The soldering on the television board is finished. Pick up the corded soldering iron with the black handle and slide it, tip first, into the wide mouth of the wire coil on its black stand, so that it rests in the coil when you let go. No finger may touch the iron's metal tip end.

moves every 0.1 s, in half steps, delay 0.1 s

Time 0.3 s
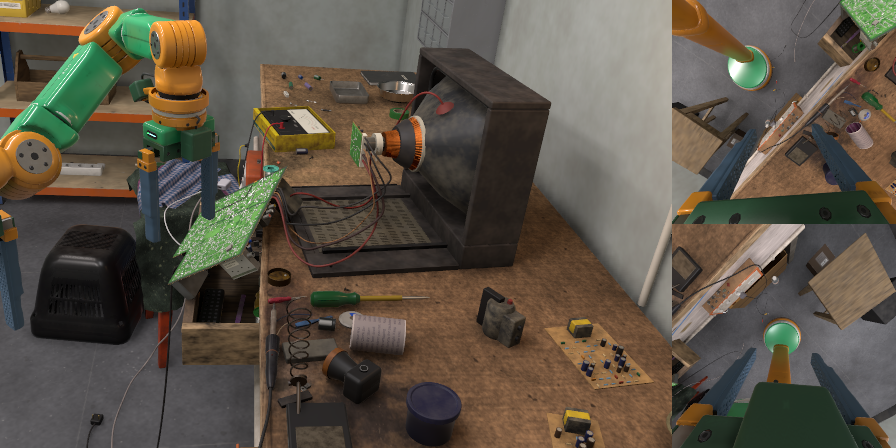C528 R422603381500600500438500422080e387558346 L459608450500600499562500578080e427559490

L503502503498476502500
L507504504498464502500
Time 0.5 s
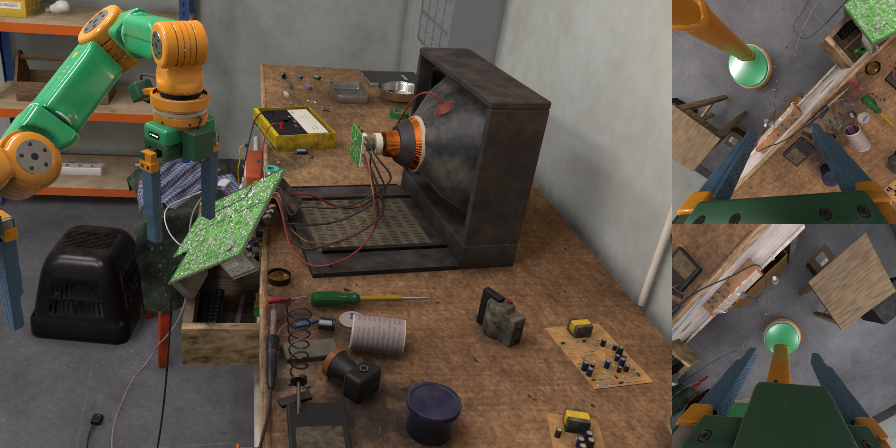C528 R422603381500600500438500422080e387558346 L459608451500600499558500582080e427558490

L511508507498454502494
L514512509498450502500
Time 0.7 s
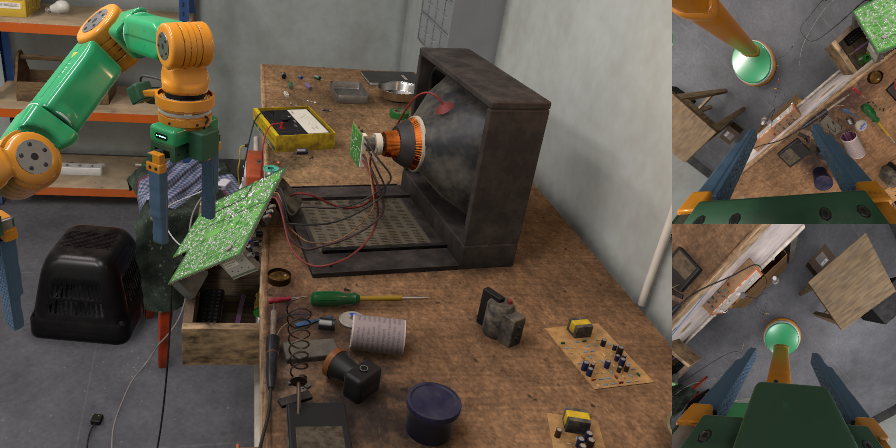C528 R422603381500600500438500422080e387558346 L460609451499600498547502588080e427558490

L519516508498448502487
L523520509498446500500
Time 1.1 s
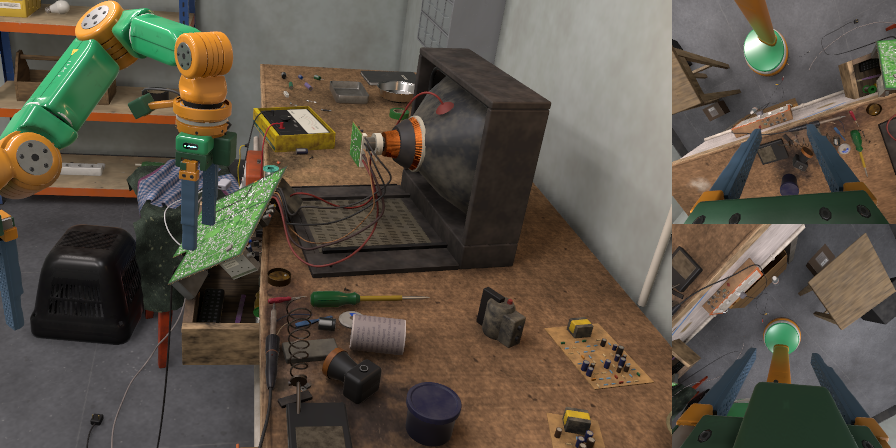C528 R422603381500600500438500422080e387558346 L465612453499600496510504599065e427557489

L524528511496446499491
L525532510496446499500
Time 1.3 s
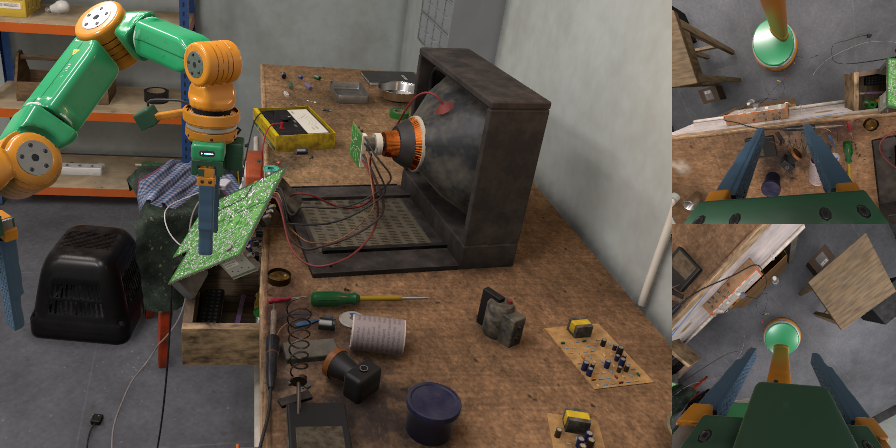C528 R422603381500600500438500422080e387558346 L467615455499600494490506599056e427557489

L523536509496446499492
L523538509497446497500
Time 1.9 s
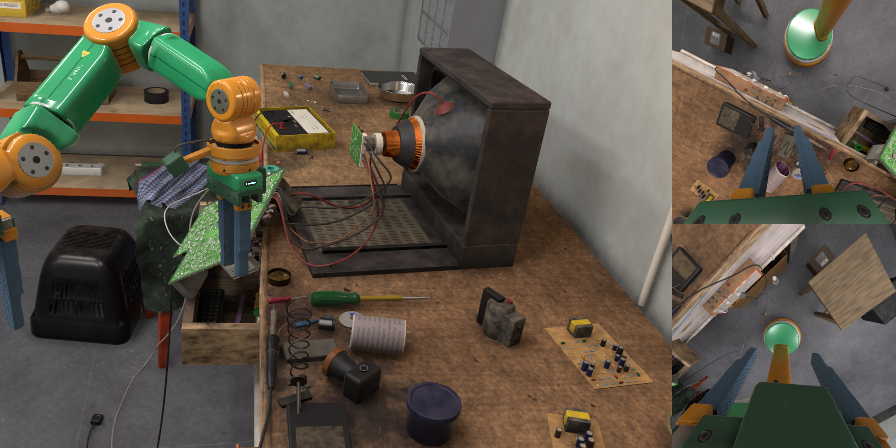C528 R422603381500600500438500422080e387558346 L476628458504599490435510576027e429557488

L519548506497448495500
L519550506499446496500
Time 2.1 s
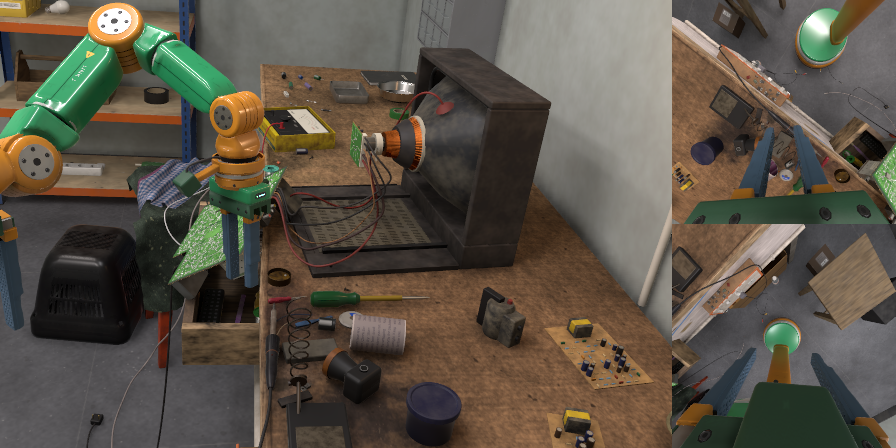C528 R422603381500600500438500422080e387558346 L478633459507599490422512562027e431557488

L519554506499446496500
L518554504497446495500
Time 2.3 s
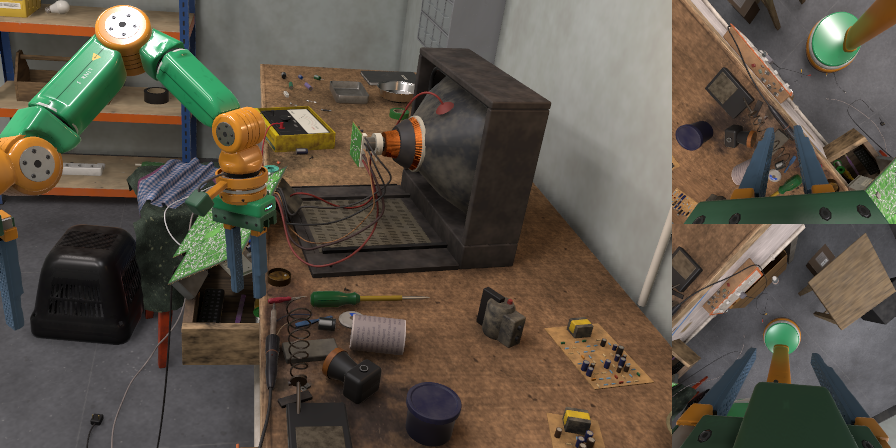C528 R422603381500600500438500422080e387558346 L481639460510599492412513545027e433558486

L514552503497448493500
L510546502499454494500
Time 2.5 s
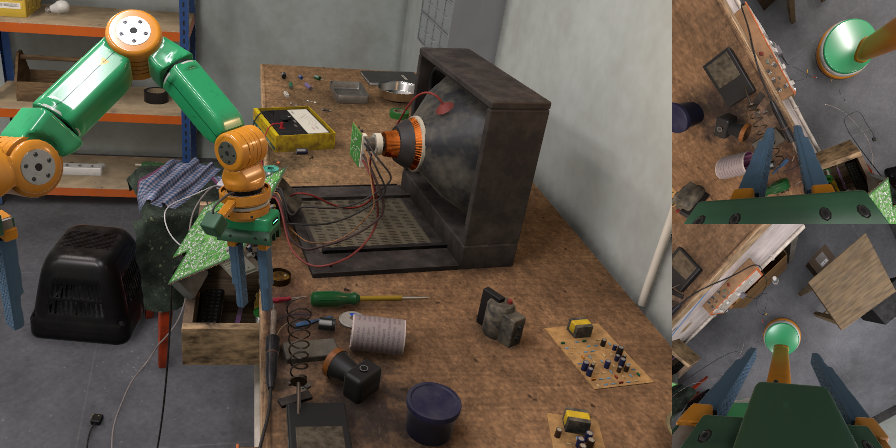C528 R422603381500600500438500422080e387558346 L483645460513599493405514526027e436559485

L508538500501462496500
L504530499498472498500
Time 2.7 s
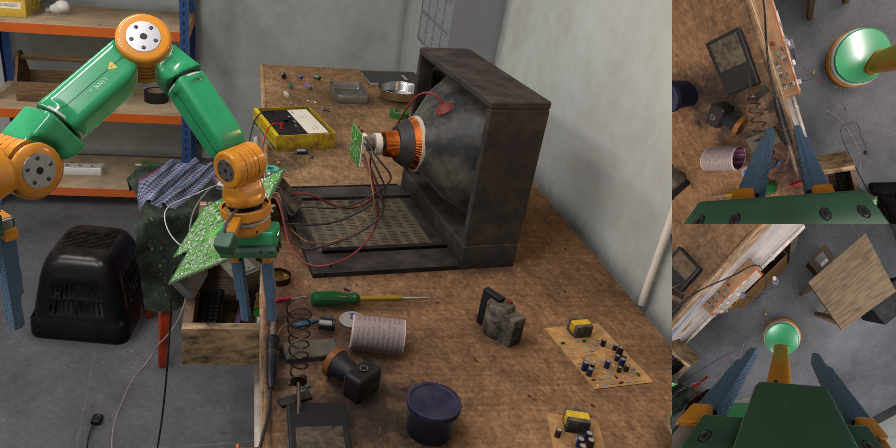C528 R422603381500600500438500422080e387558346 L484650461516599495402516509027e439559483

L502524498498484498500
L500514500500492498500
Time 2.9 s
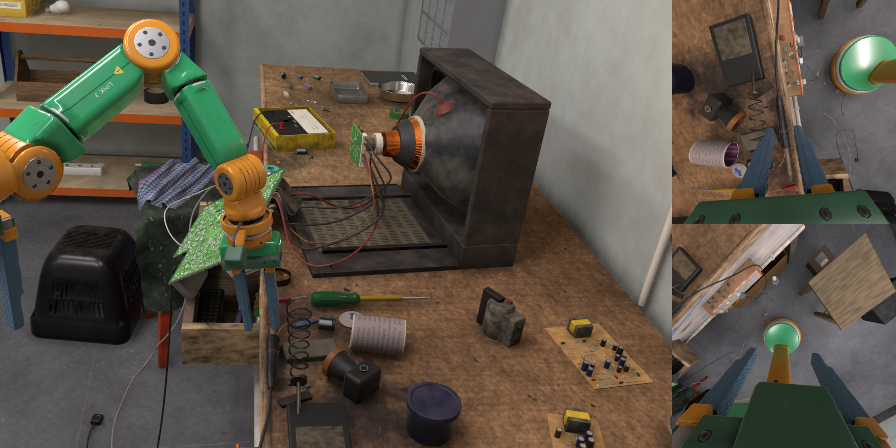C528 R422603381500600500438500422080e387558346 L485654461517599497401516498027e442560482

hold
hold
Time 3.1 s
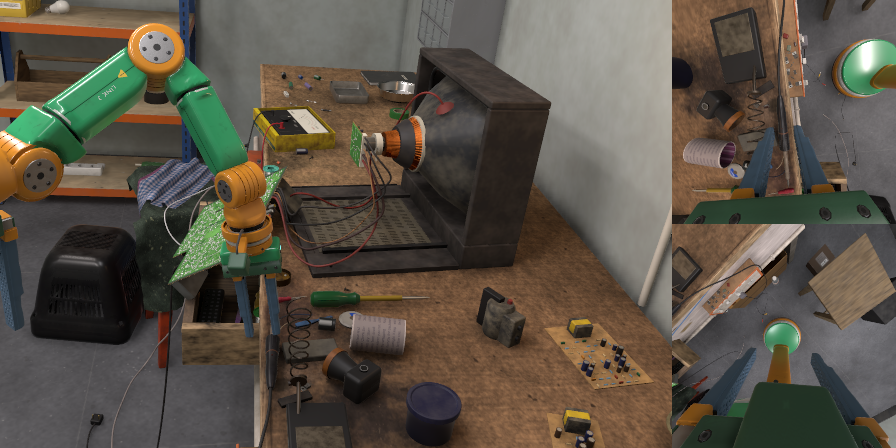C528 R422603381500600500438500422080e387558346 L486656461517598497402517494027e443561481

hold
hold
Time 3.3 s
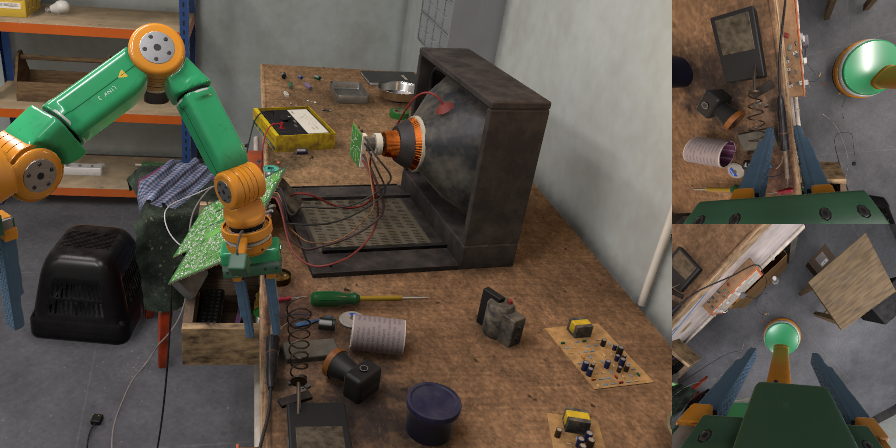C528 R422603381500600500438500422080e387558346 L486656461517598497402517494027e443561481

hold
L496498499e501494494
hold
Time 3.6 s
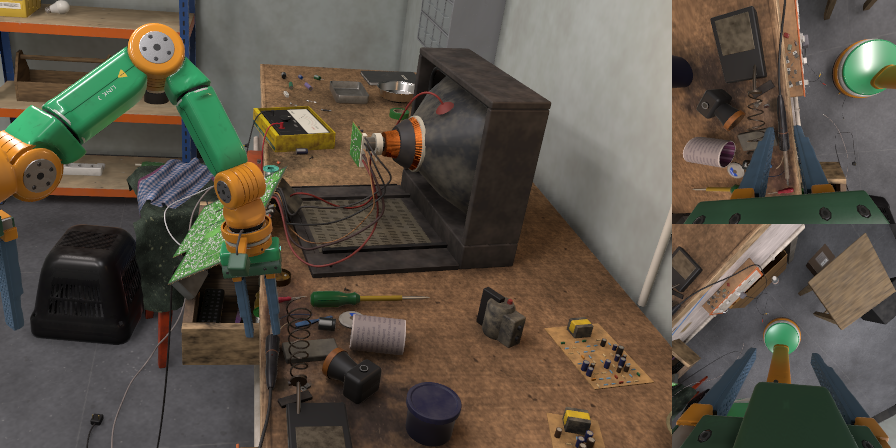C528 R422603381500600500438500422080e387558346 L486656461517598497402517494027e443561481

hold
hold
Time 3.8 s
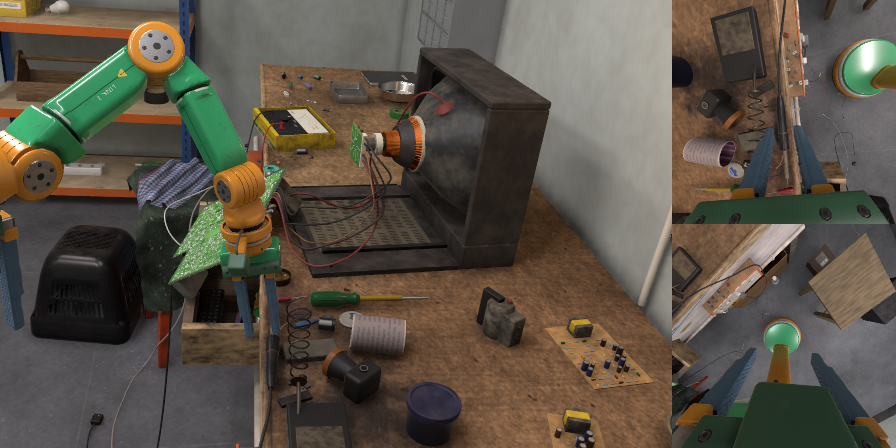C528 R422603381500600500438500422080e387558346 L485656461517598497402517494027e443560480

hold
L498506500
L500512500
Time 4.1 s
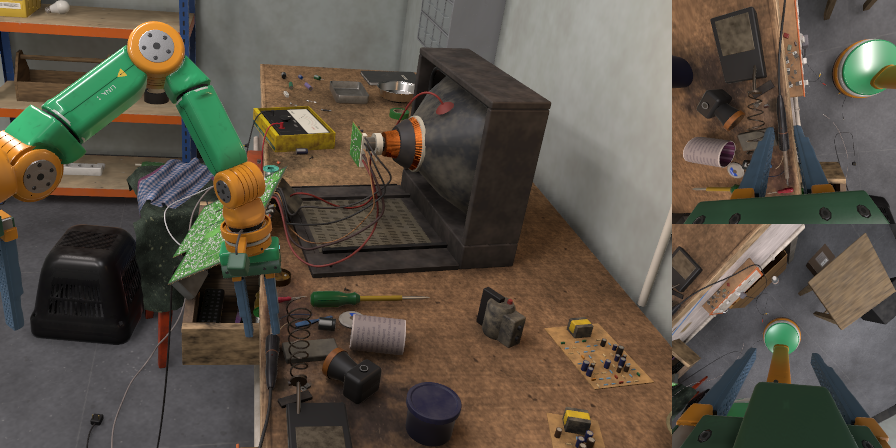C528 R422603381500600500438500422080e387558346 L485655461517598497402517494027e443560480

L504522501
L508532502500502498500
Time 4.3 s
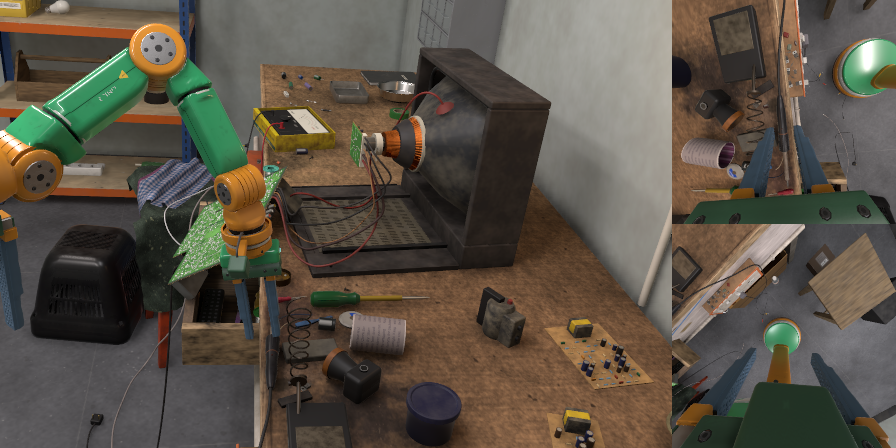C528 R422603381500600500438500422080e387558346 L486657461517598497402517495027e444561480

L510544500
L511550498
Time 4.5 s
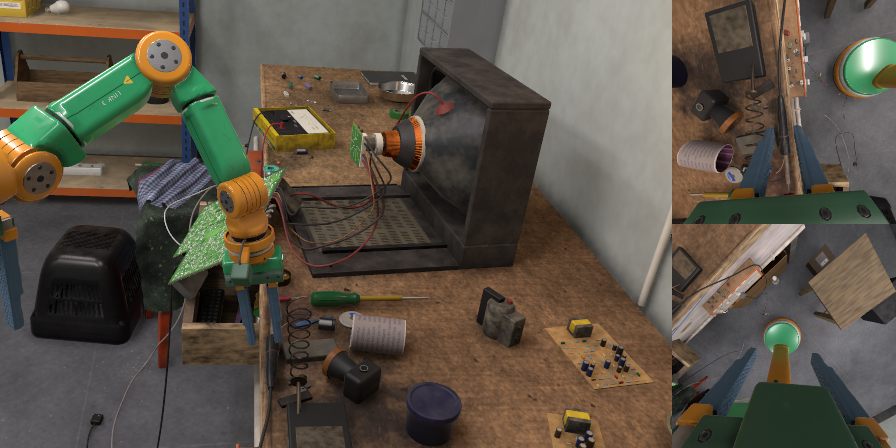C528 R422603381500600500438500422080e387558346 L487660461517598497402517495027e446564480

L507546497
L504538499
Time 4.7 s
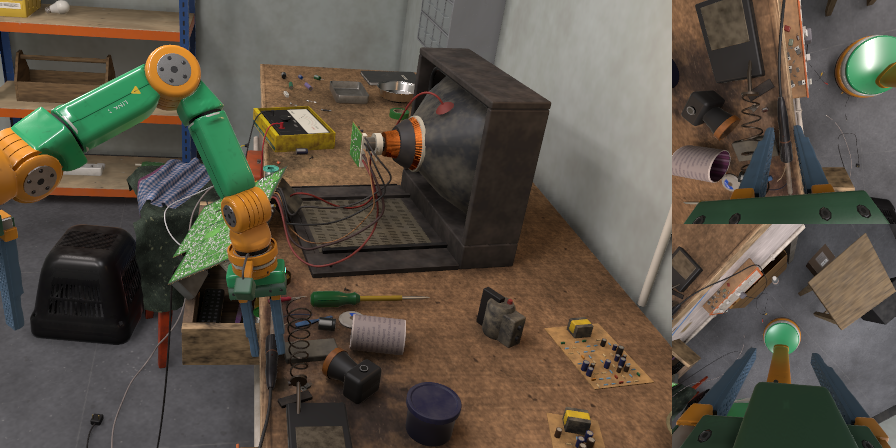C528 R422603381500600500438500422080e387558346 L488666461517598497402517496027e449568480

L502526498
L500516500
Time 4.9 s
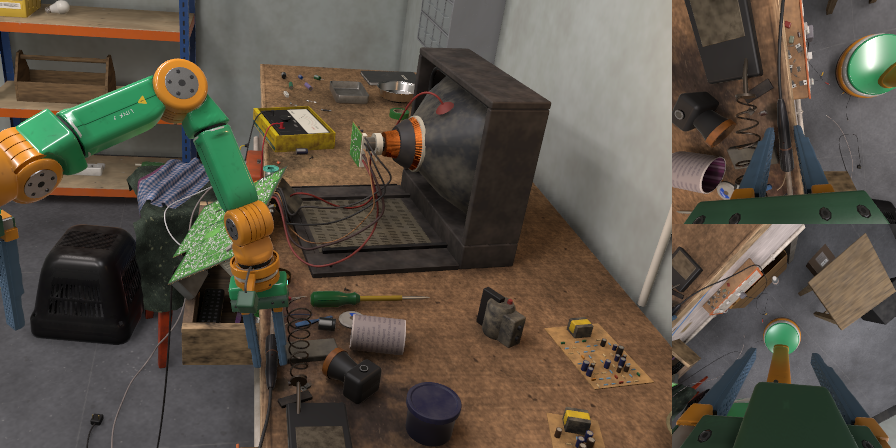C528 R422603381500600500438500422080e387558346 L489671461517598497402517495027e450572481

hold
hold
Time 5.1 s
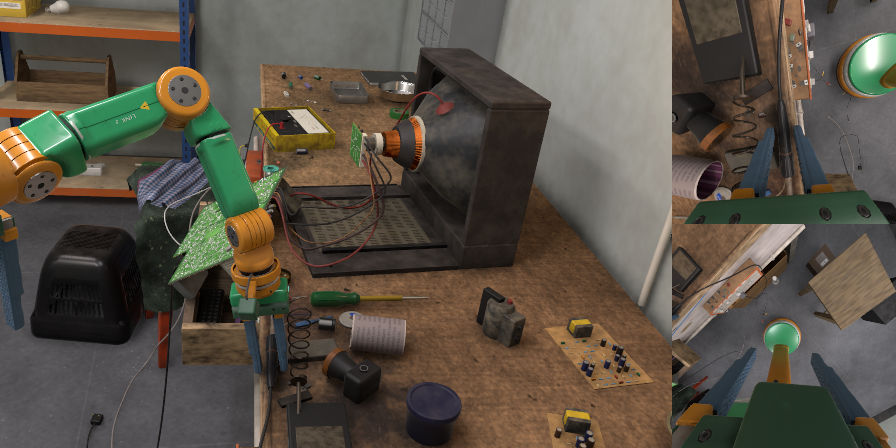C528 R422603381500600500438500422080e387558346 L489673461517598498402517496027e451575481

hold
hold
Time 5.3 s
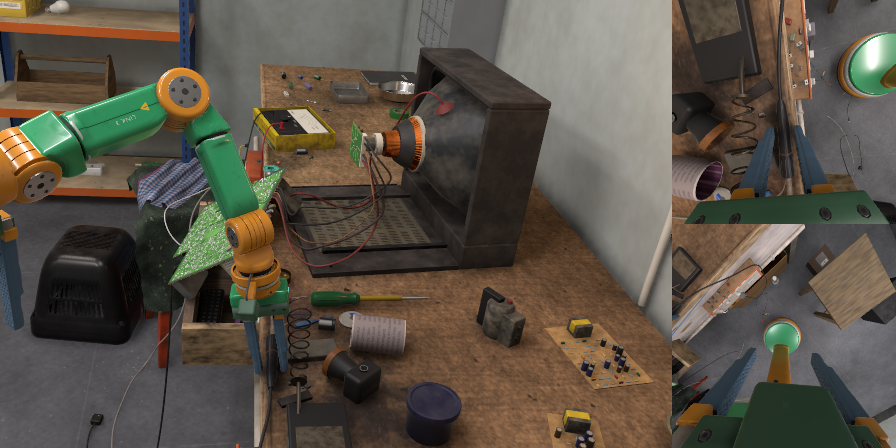C528 R422603381500600500438500422080e387558346 L489673461518598497402518495027e451575481

L498500500498500500472
hold
L496500499500500500500
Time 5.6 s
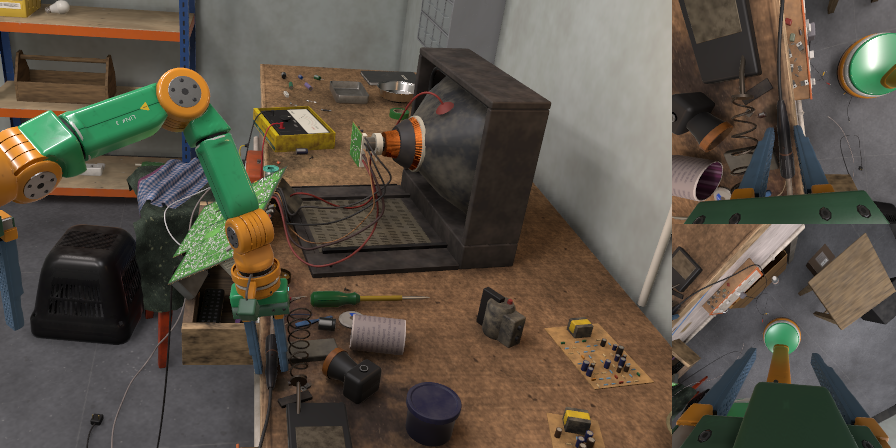C528 R422603381500600500438500422080e387558346 L489673461518598497402518495019e451575481

hold
hold
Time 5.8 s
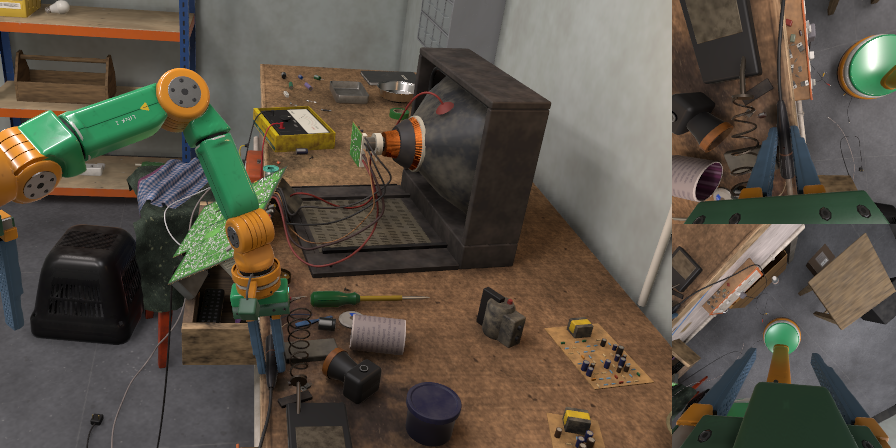C528 R422603381500600500438500422080e387558346 L489673461518598497402518495018e451575481

hold
L496488499
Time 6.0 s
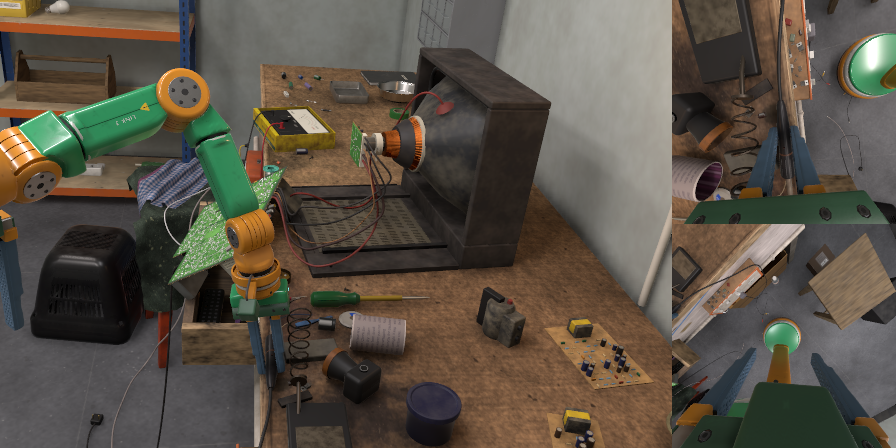C528 R422603381500600500438500422080e387558346 L489673461518598497402517495018e451575481

L494474499
L490452500
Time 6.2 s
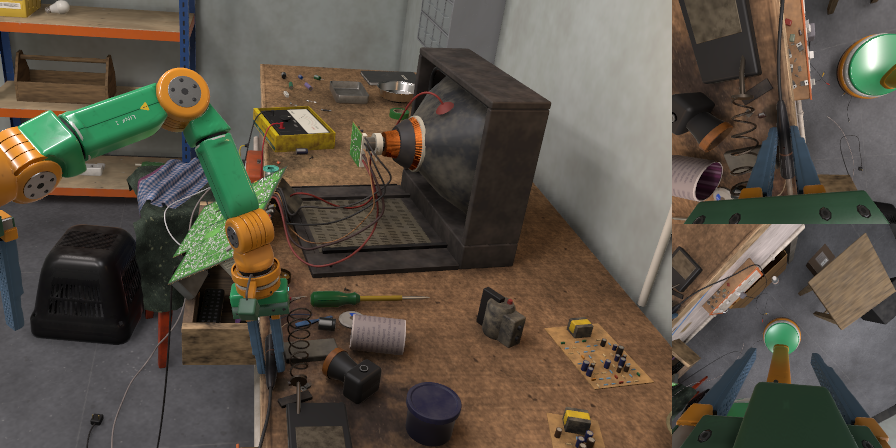C528 R422603381500600500438500422080e387558346 L489672460518598497402518495018e450574481

L488430499
L484408500500502500500
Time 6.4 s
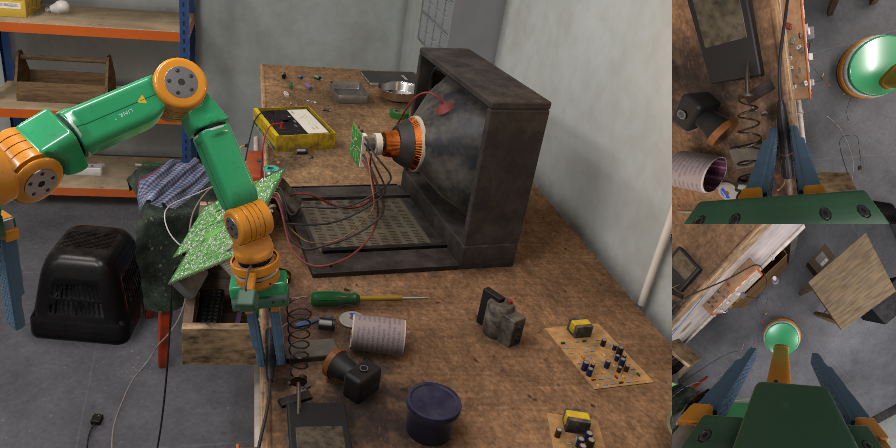C528 R422603381500600500438500422080e387558346 L489667460518598497402518495018e449570481

L481404502500508502500
L482430508501526504500
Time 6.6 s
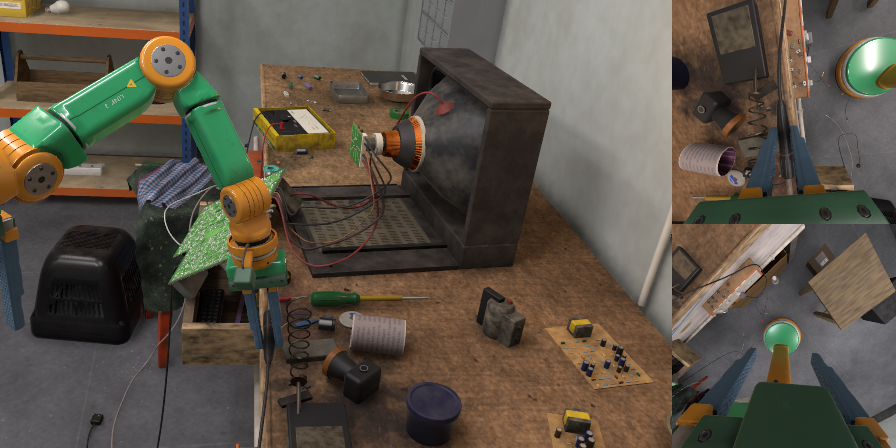C528 R422603381500600500438500422080e387558346 L488658460519598497402518496018e445562481

L482462515501544506500
L482484525501552506500
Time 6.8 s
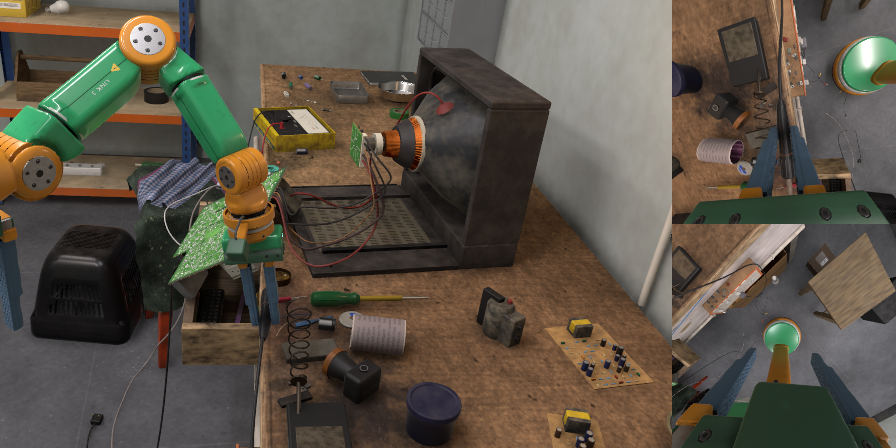C528 R422603381500600500438500422080e387558346 L486649461517598495402518504018e440559483

L483494531501554506500
L482498537502554509500
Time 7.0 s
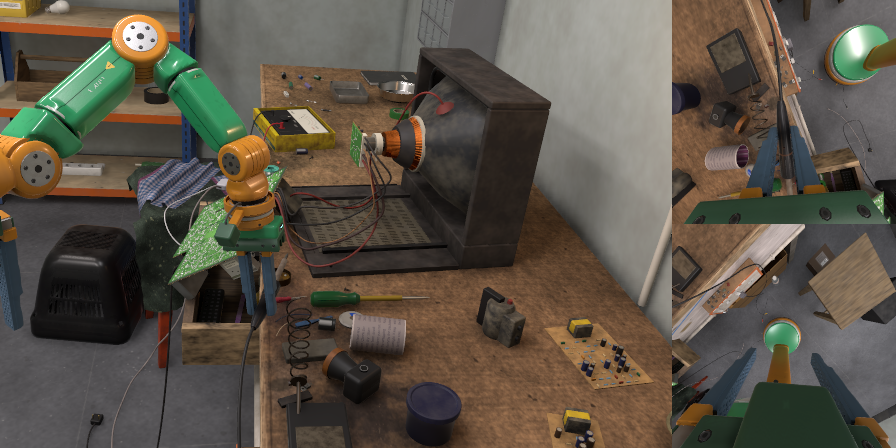C528 R422603381500600500438500422080e387558346 L484648463514599492404515522018e437560486

L482500543506554510500
L487498550508554508500
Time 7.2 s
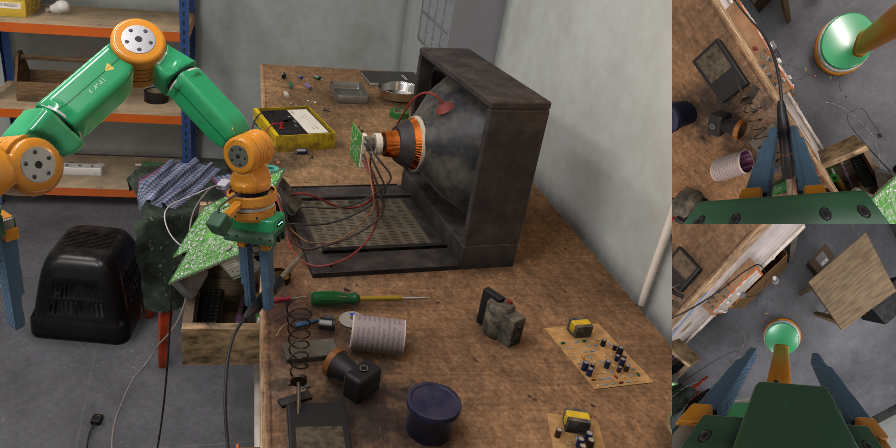C528 R422603381500600500438500422080e387558346 L483648467509599490410513541018e435562489

L490498553508554508500
L496498554508554508500
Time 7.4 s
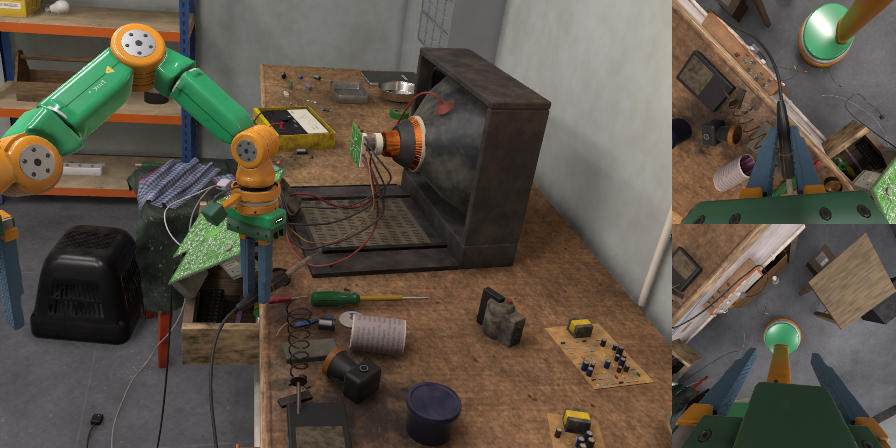C528 R422603381500600500438501422080e387558346 L482648473504600491419509558018e435564490

L500500555509554506500
L506500557511554505500
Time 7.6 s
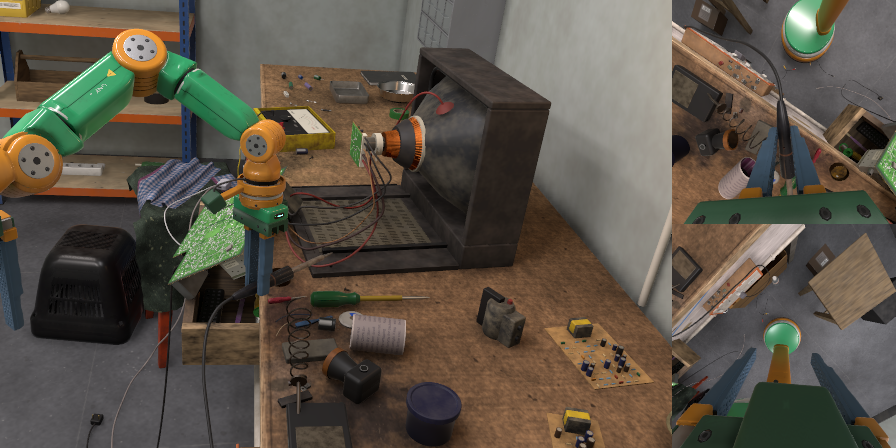C528 R422603381500600500438501422080e387558346 L481648478500600493432505573018e435566491

L508500555511554505500
L512498556512554503500
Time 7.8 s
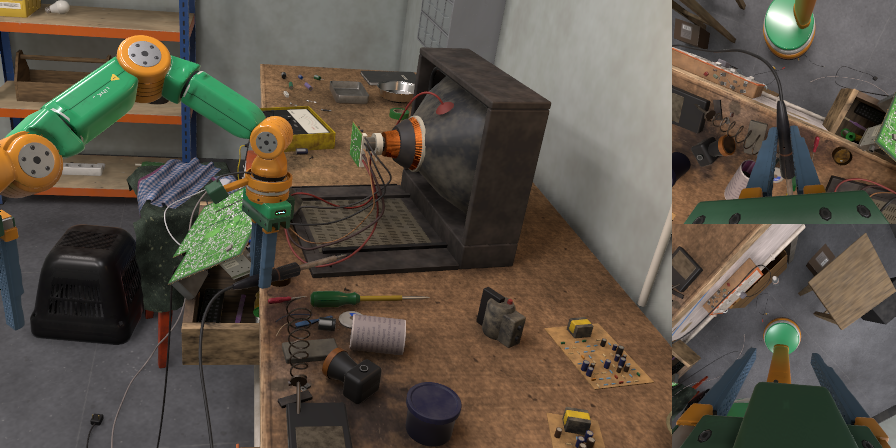C528 R422603381500600500438500422080e387558346 L482648484497600497448501585018e436569491

L514498556512554501500
L516498557514554501500
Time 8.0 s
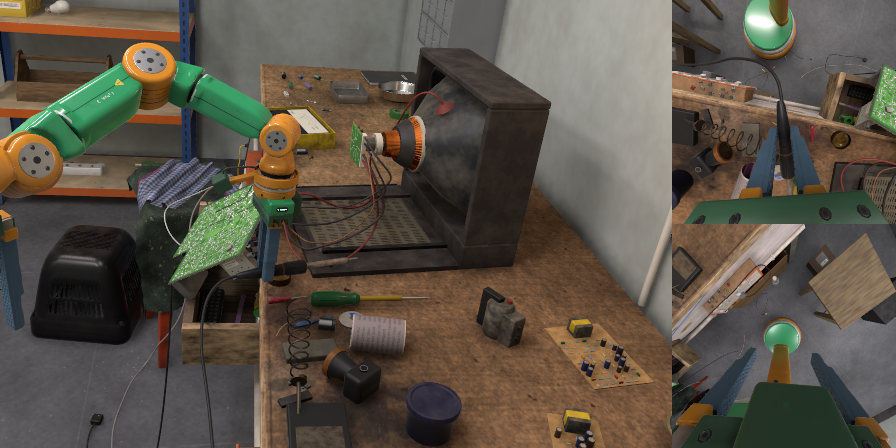C528 R422603381500600500438501422080e387558346 L484648490495600501466497594018e438571491

L518498559515554499500
L520500560513554497500
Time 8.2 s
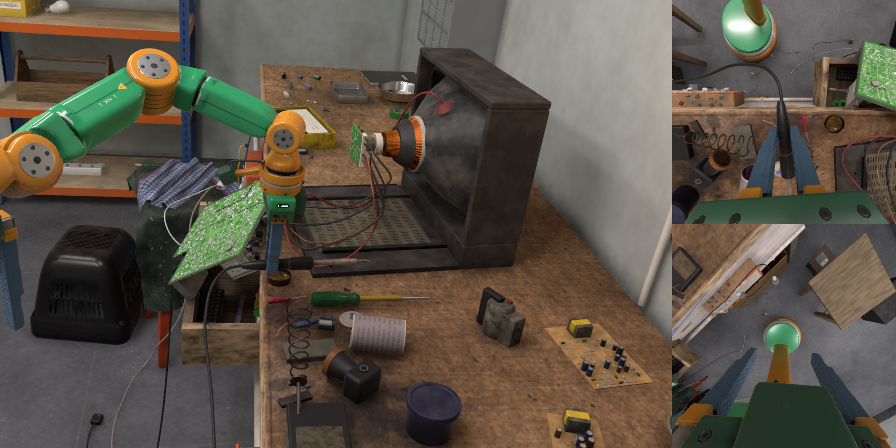C528 R422603381500600500438501422080e387558346 L486648496494600506486493599018e439573491

L520500558513554497500
L518498557515554497500
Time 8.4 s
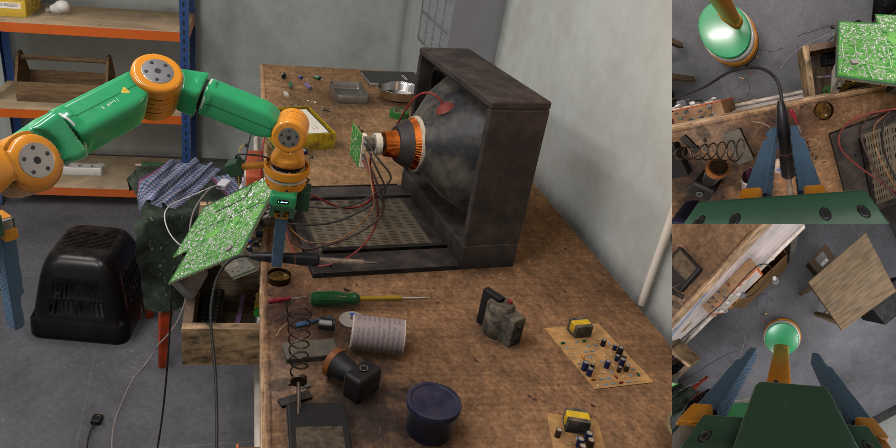C528 R422603381500600500438500422080e387558346 L488648502496599511505489599018e440574491

L518498557513552495500
L518498555512554492500
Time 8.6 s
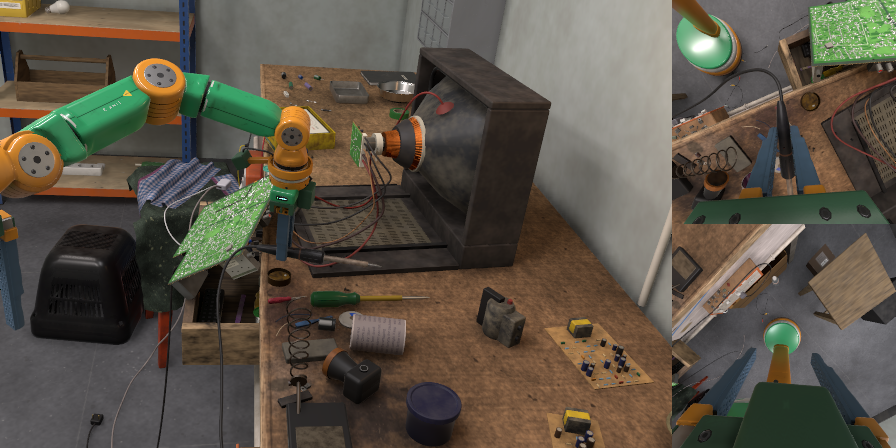C528 R422603381500600500438500422080e387558346 L490648508499599516525485596018e441576491

L517498553512554492500
L512496548510554492500
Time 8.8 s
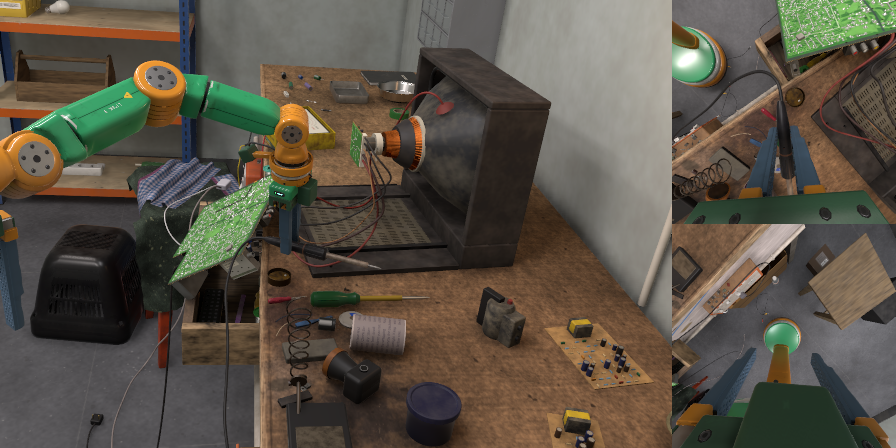C528 R422603381500600500438500422080e387558346 L492648514504598519543481588018e440576491

L509496541510554494500
L505496532511554496500
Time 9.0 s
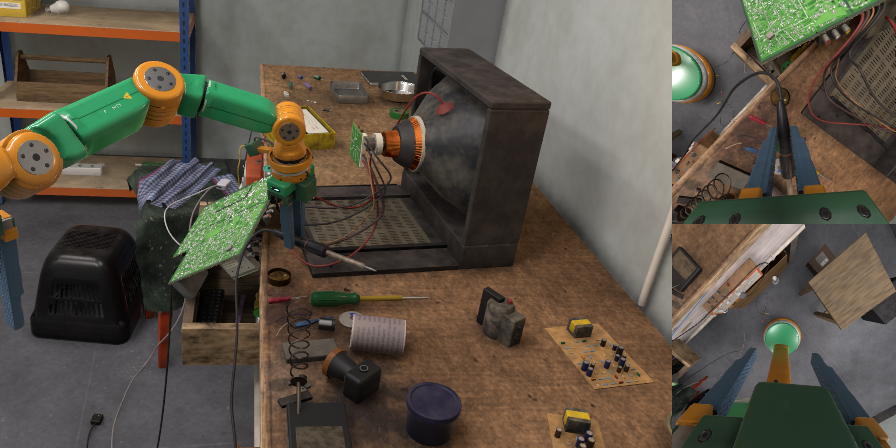C528 R422603381500600500438500422080e387558346 L494648519510597520559478578018e440577492

L503498525513552499500
L500500516514552503500
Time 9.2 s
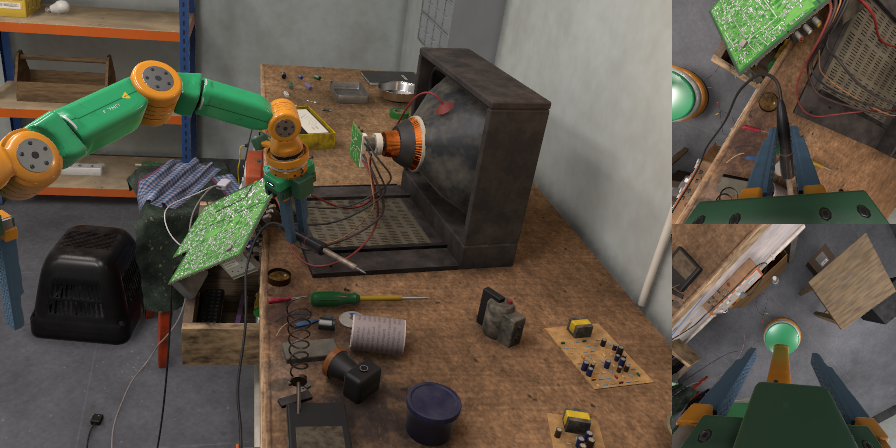C528 R422603381500600500438500422080e387558346 L495648523516597521573475563018e438577493

L498498510515552505500
L497498503518550504500
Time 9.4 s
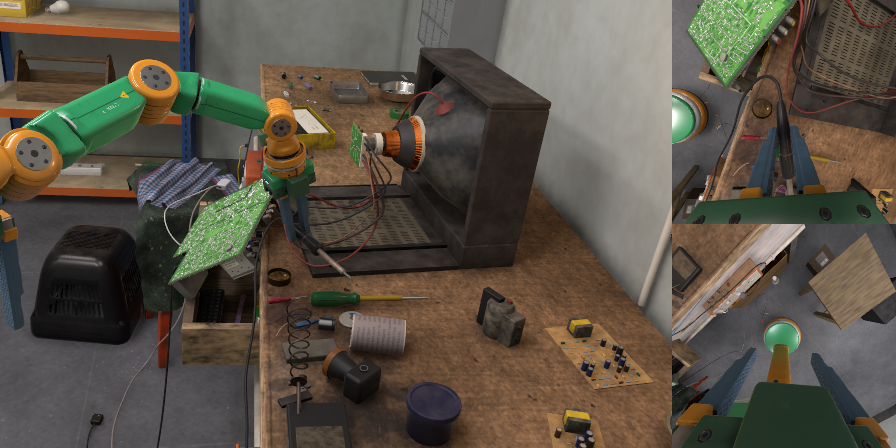C528 R422603381500600500438500422080e387558346 L495648525519596522584473547018e438577493

L496500501518548504500
L496500501516540503500
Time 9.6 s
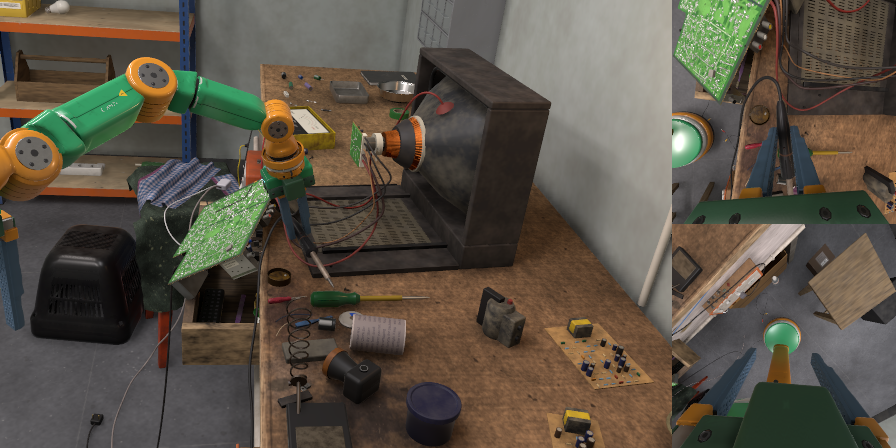C528 R422603381500600500438500422080e387558346 L495648525521595524592472528018e436576494

L496500499512532503500
L498500500510522500500e498490498
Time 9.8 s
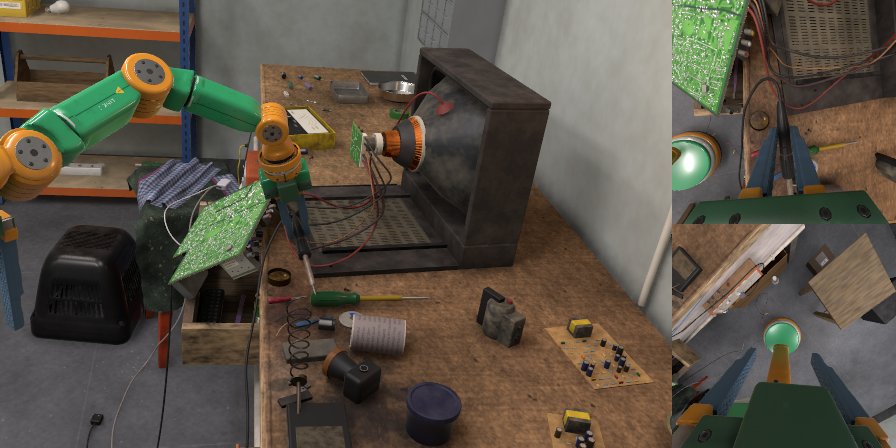C528 R422603381500600500438500422080e387558346 L495648526523594527596473512018e435575494

L498500500508512500500
L496498499
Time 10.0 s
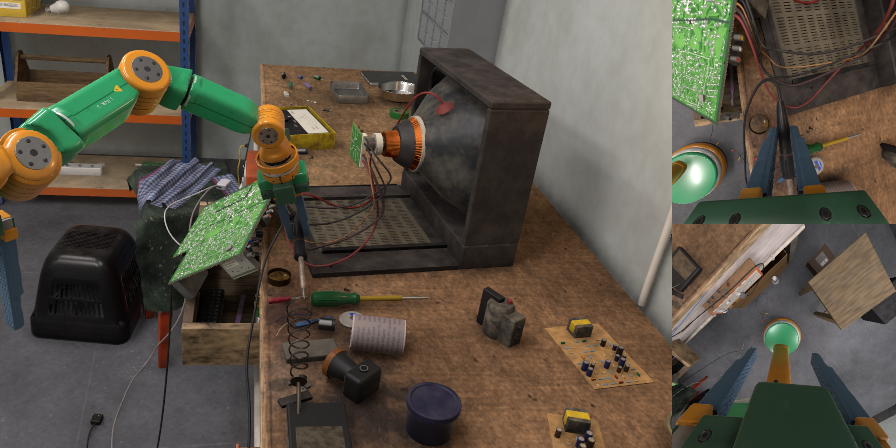C528 R422603381500600500438500422080e387558346 L495648526525593528596473502018e434574494

L497498497500502500500
hold
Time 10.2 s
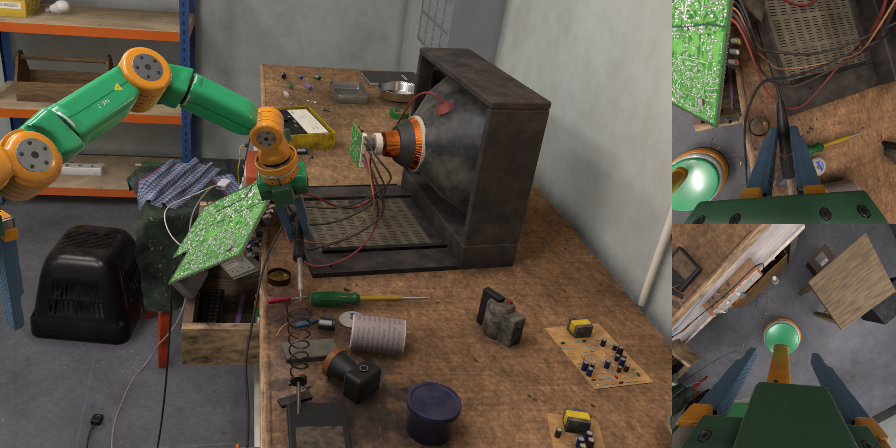C528 R422603381500600500438500422080e387558346 L495648526526592529596473500018e434573494

L496498499
hold
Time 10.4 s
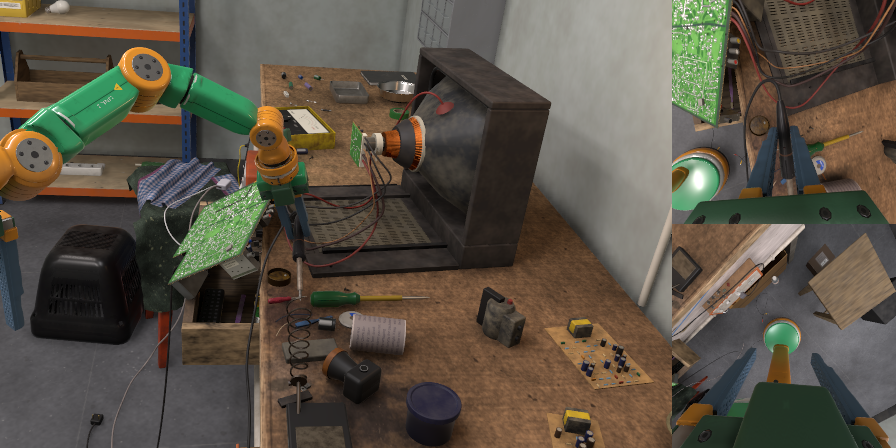C528 R422603381500600500438500422080e387558346 L495648526526592529596473499018e434573494

hold
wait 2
L498500491
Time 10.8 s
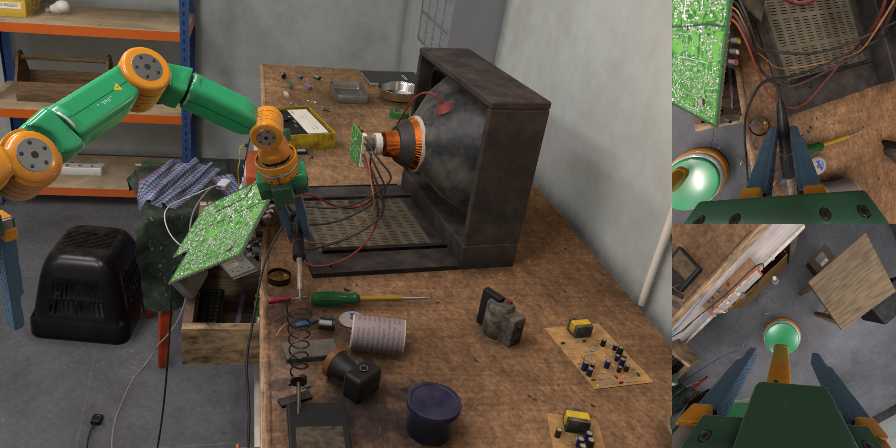C528 R422603381500600500438500422080e387558346 L495648526526592529596473499018e434573494

L498504483
L497508469
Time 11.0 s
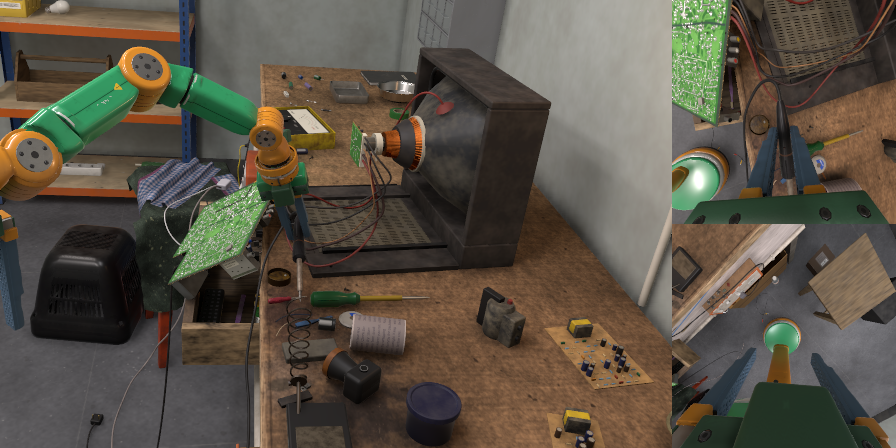C528 R422603381500600500438500422080e387558346 L495648524526592529596473499018e434573494

L498514454502500500500
L498514444502502500500
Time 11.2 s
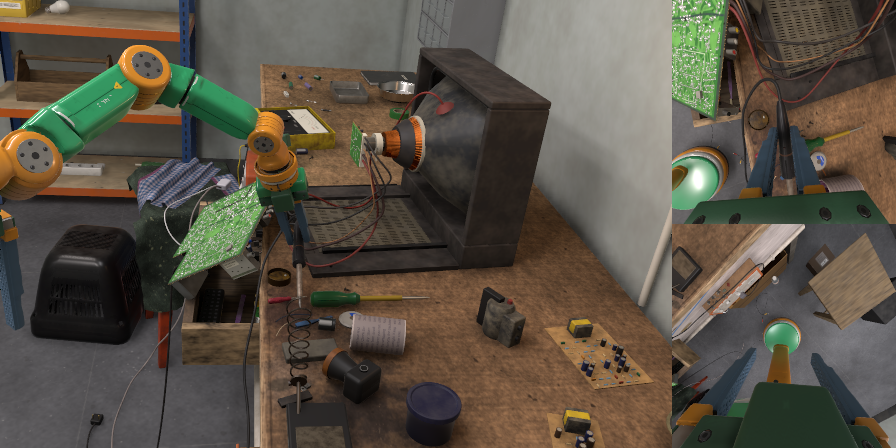C528 R422603381500600500438500422080e387558346 L495650521526592529596473499018e434572494

L501512439502502500500
L502510437
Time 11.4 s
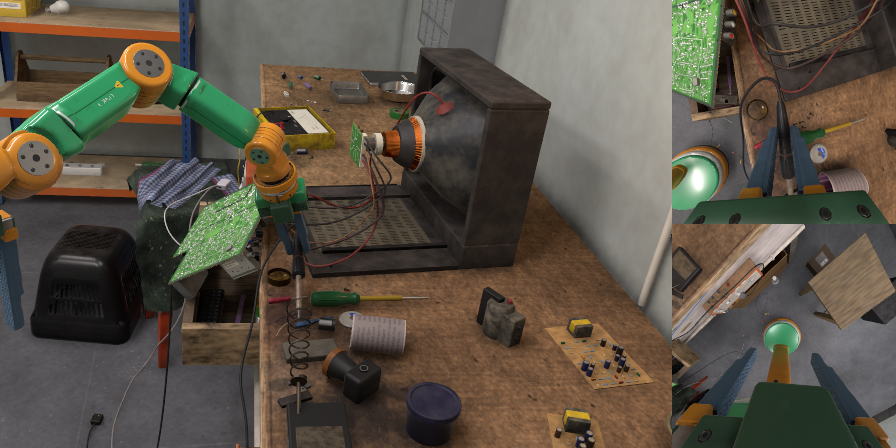C528 R422603381500600500438500422080e387558346 L496651515526592530596473498018e435571493

L502512437
L499514438
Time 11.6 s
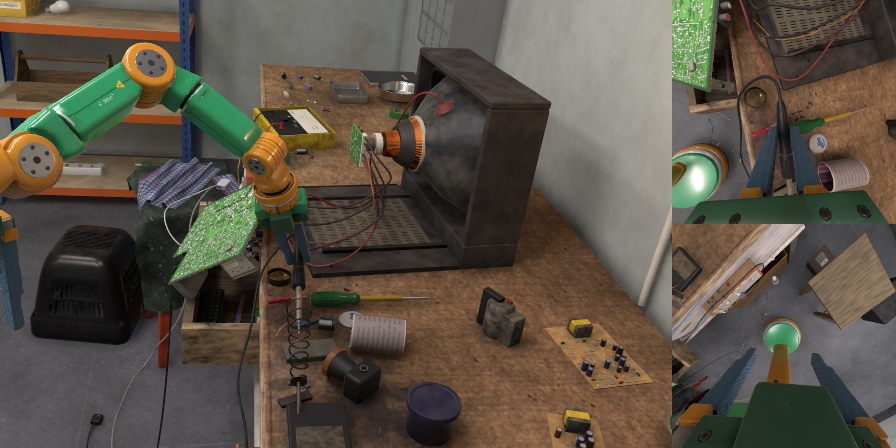C528 R422603381500600500438500422080e387558346 L496653508526592531596473498018e436571492

L498514442
L499510451
